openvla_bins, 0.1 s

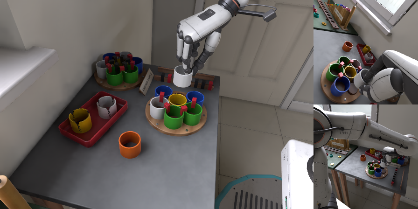R 103 -104 684, -15 76 63, -92 12 -36, 0, tips 22 56 176, 24 74 178, 9 64 90, -14 61 79, -31 60 73. Base. Camera 493, 5 -74 -67

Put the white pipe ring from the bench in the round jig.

127 129 128 127 129 127 0 128 128 128 128 128 128 128 128 128 128 128 128 128 128 128 128 128 128
